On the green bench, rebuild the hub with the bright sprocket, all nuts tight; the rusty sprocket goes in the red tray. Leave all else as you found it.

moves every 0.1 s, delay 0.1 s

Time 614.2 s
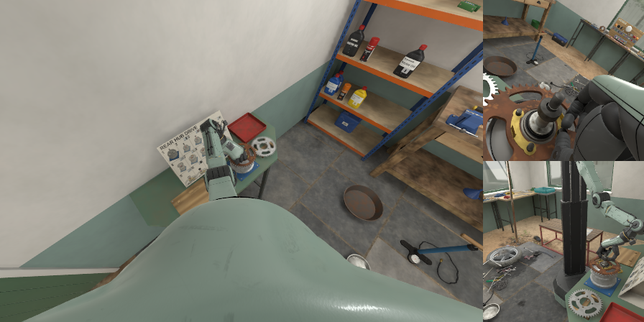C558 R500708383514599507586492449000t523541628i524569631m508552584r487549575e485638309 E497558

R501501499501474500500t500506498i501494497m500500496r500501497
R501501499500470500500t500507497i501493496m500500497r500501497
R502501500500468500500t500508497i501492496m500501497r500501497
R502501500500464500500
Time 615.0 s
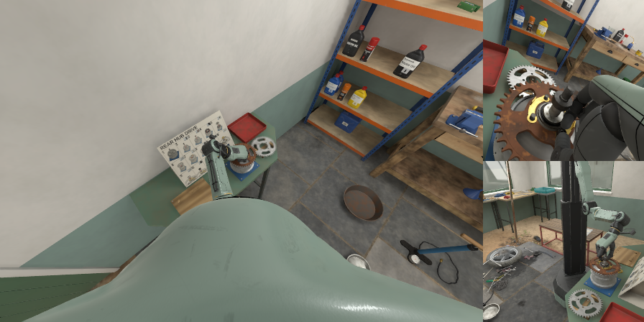C558 R500707383504599515595492529001t523541629i525569631m508554577r487551569e493657279 E497558

hold
R500500500t501506497i501494497m500500499
R500499500500502500500t500501499i500498499m500500499
R499498500500517500500t500499500i500501500m500500501r500500501
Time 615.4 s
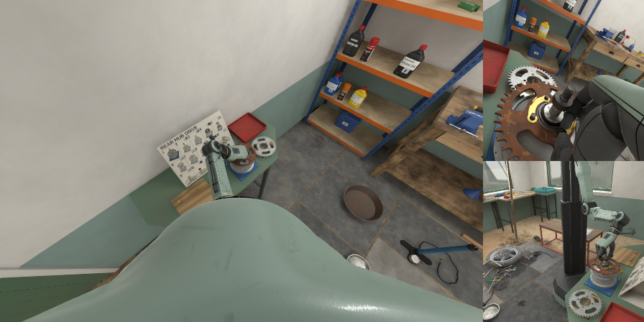C558 R500707383504599516596492527001t522541629i525569631m508554576r487552568e493657279 E497558

R498497500500533500500m500500501
R498498501500537500500t500498500i500502500
R498500502499535500500t500497500i500504500m500499502r500499502
R498500501499533500500t500498500i499504500m500499506r500498505
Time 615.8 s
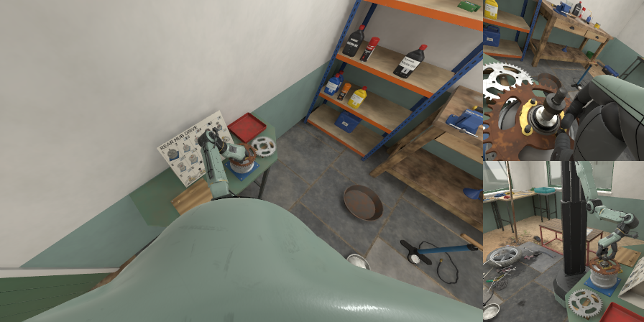C558 R500707383511599512597492477004t522539629i525571631m508553578r487551569e487648296 E497558

R499500500499527500500i499504500
R500500500499520500500m500500506r500499505
R500500500500516501500t500501500i500500499m500500505r500499505
R499500501500515501500i500499500m500500505r500499505
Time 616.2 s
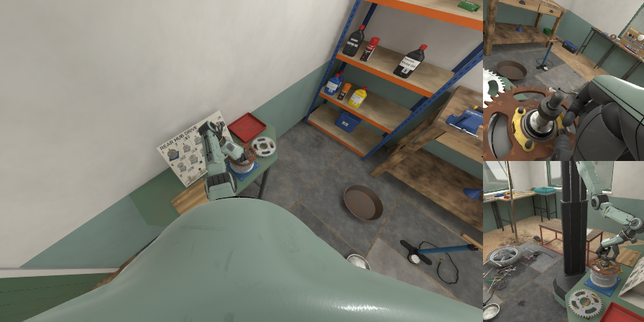C558 R500707383514599508584492446006t522539629i524574631m508552585r487549576e485638310 E497558

R499501501499515500500
R500501501500514500500m500500502r500500502
R500501501500514501500
R500500500500512501500m500500501
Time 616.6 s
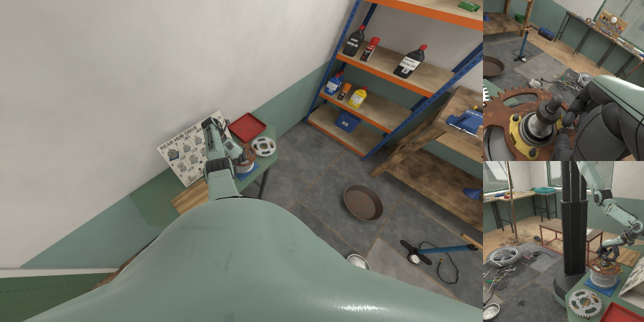C558 R499708383516599504569492428005t522539629i524574631m508552589r487549579e485627320 E497558

R500499500500507500500
hold
hold
hold
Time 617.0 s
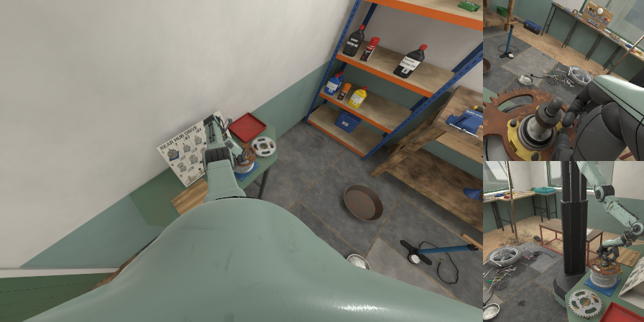C558 R499708383516599503565492424004t522540629i524574631m508552589r487549580e484623324 E497558

R500500500500499500500t500502500i500497500
R500500500500498500500t500504500i501495500
R500500500500498500500t500504500i501495500
R500500500500497500500t500504500i501495500
